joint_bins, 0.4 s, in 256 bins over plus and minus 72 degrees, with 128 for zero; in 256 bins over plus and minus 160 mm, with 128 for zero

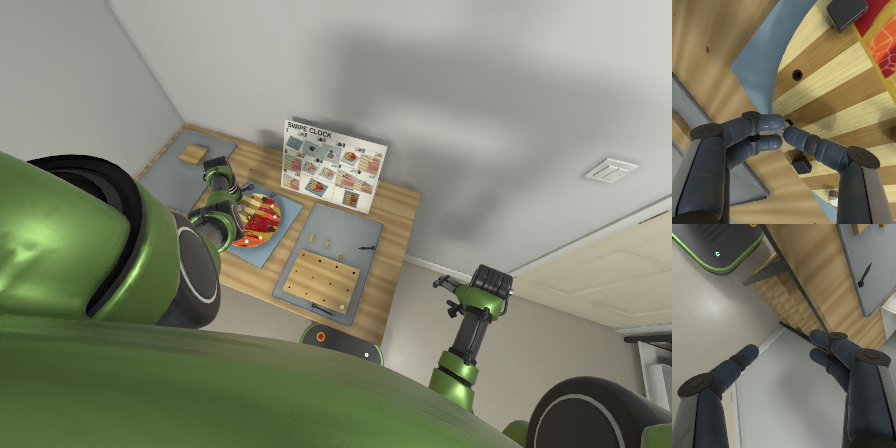R joints 11 -14 110 -14 -102 -69, 385 -252 978, 24 35 -91, 52 74 42, 56, tips 0 -37 145, 12 36 147, -12 36 147. L joints 42 33 39 -1 -86 -2, 510 610 911, 32 28 -91, -69 -58 -42, 0, tips 0 8 128, 12 -8 131, -12 -8 131. Torso joints 842. Base. Camera 93 23 1828, 43 16 -89, 34 -94 0

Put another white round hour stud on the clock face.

128 128 128 128 128 128 113 128 128 128 128 128 128 128 128 128 128 129 126 128 129 128 0 128 128 128 128 128 128 128 128 128 128 128 128 128
